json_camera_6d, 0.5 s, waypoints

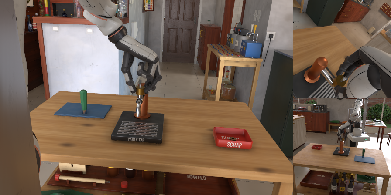R -24 -36 878, -4 94 35, 97 -6 25, 25, tips 21 44 176, 33 91 178, 8 89 177, -15 60 79, -31 59 73. Camera 443, 3 -94 -34
{"arm": {"position": [-0.024, -0.036, 0.878], "rotation": [-0.256, -0.349, 0.902, 0.966, -0.058, 0.252], "gripper": 0.025, "thumb": [0.021, 0.044, 0.176], "index": [0.033, 0.091, 0.178], "middle": [0.008, 0.089, 0.177], "ring": [-0.015, 0.060, 0.079], "little": [-0.031, 0.059, 0.073]}}

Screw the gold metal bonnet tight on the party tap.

{"arm": {"position": [-0.025, -0.037, 0.880], "rotation": [0.270, -0.319, 0.908, 0.962, 0.114, -0.246], "gripper": 0.024, "thumb": [0.020, 0.043, 0.176], "index": [0.034, 0.092, 0.178], "middle": [0.008, 0.090, 0.177], "ring": [-0.014, 0.060, 0.079], "little": [-0.030, 0.059, 0.073]}}
